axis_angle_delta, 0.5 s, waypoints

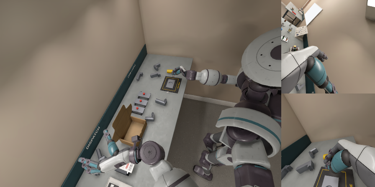R 650 -388 108, 75 19 -64, 25 -97 0, 0, tips 22 52 152, 34 66 154, 8 64 154. L 496 611 620, 99 -5 -14, -4 -99 10, 119, tips 21 14 152, 30 -130 154, 6 -130 154. Base. Camera 135 607 1204, 47 -43 -77, -80 -58 -17

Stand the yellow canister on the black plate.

right position: 0.9 -2.4 -0.6; rotation: -0.23 0.94 -0.27 3.7; gripper: 0.4; thumb: -0.1 -1.1 0.1; index: 0.1 1.0 0.1; middle: 0.1 1.1 0.1
left position: 0.1 0.0 0.0; middle: 0.0 0.0 0.0
base: 0.0 0.0 0.0
